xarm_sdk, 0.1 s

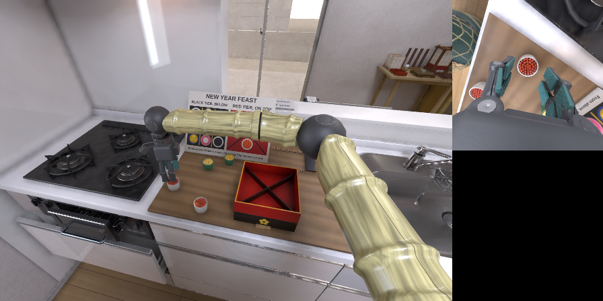R 676 299 102, 0 0 -100, 99 16 0, 58. Base. Camera 137 11 652, 78 10 -61, 13 -99 0
arm.set_servo_cartesian([676.3, 298.7, 101.8, -180.0, 0.1, 99.1])
arm.set_gripper_position(442)
base.move(0.0, 0.0, 0.0)

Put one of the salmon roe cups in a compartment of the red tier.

arm.set_servo_cartesian([676.3, 298.1, 96.9, -180.1, 0.0, 99.5])
